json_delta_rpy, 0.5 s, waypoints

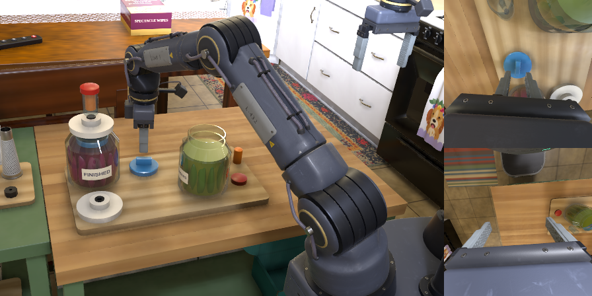R 369 -79 368, 0 0 -100, 0 100 0, 110. L 602 383 93, 0 0 -100, -96 27 0, 29. Base. Camera -437 660 736, 78 -37 -51, -38 -92 9

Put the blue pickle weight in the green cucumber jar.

{"right": {"rotation": {"roll": 0.1, "pitch": 0.0, "yaw": 0.0}}, "left": {"position": {"x": 0.6, "y": -1.7, "z": -45.3}, "rotation": {"roll": 0.4, "pitch": 0.2, "yaw": 0.5}}, "base": {"forward": 0.0, "left": -0.1, "turn_left": 0.0}}
